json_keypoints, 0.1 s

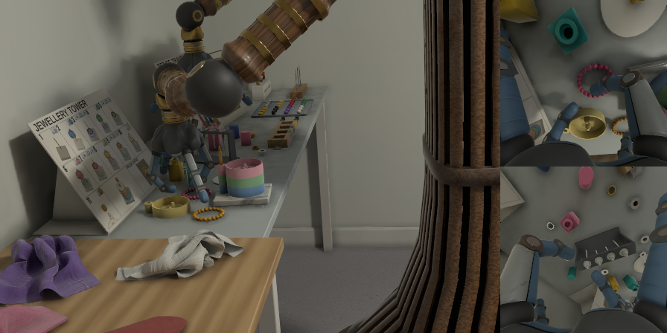R 610 -369 143, -1 1 -100, -4 100 1, 50, tips 0 -35 164, 146 0 157, 0 35 164, -146 0 157. L 596 9 24, 0 0 -100, -84 -55 0, 38, tips 0 29 163, 146 0 157, 0 -28 163, -146 0 158. Base. Camera 174 1620 566, 14 -95 -29, -99 -12 -9
{"right": {"points": [611.3, -369.7, 262.8, 611.8, -403.9, 142.6, 609.1, -334.2, 143.1], "thumb": [0.0, -34.6, 164.2], "index": [146.0, 0.1, 157.3], "middle": [0.2, 34.7, 164.3], "ring": [-146.4, 0.0, 157.0]}, "left": {"points": [596.2, 8.8, 143.5, 572.2, -6.9, 23.5, 620.3, 24.6, 23.5], "thumb": [0.0, 28.8, 163.1], "index": [145.7, -0.2, 157.5], "middle": [0.0, -28.3, 162.9], "ring": [-145.9, -0.1, 157.7]}, "base": [0.0, 0.0, 0.000]}

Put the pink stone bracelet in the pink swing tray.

{"right": {"points": [632.6, -421.9, 244.6, 639.0, -455.9, 124.5, 626.0, -387.4, 124.7], "thumb": [0.0, -34.7, 164.8], "index": [146.2, 0.1, 157.2], "middle": [0.2, 34.6, 164.8], "ring": [-146.8, 0.0, 156.5]}, "left": {"points": [596.5, 8.8, 143.8, 572.6, -6.9, 23.8, 620.6, 24.3, 23.8], "index": [145.3, -0.2, 157.8], "middle": [0.0, -28.2, 162.9], "ring": [-146.0, -0.1, 157.9]}, "base": [0.1, 0.0, 0.000]}
